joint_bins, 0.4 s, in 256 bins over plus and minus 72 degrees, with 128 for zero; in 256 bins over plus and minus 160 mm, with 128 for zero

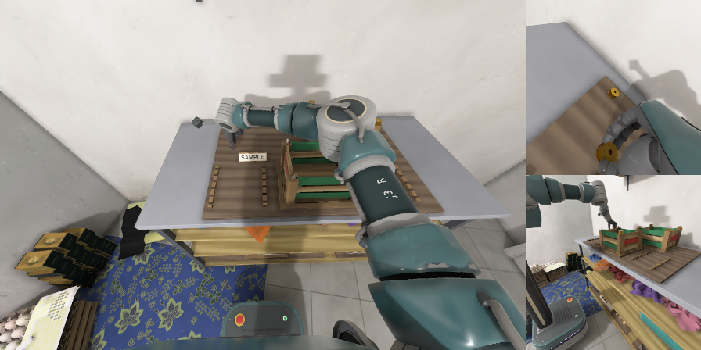R joints 93 3 -109 61 67 -54 63, 694 95 881, 0 0 -100, 99 15 0, 18, tips 15 26 125, 24 59 126, 6 60 126, -10 40 62, -21 39 56. Torso joints 640. Base. Camera 131 -25 1358, 63 0 -78, -2 -100 -2

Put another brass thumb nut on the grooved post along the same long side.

131 152 141 147 161 139 49 9 128 128 128 128 128 128 128 128 128 128 128 126 128 128 127 130 128 128 128
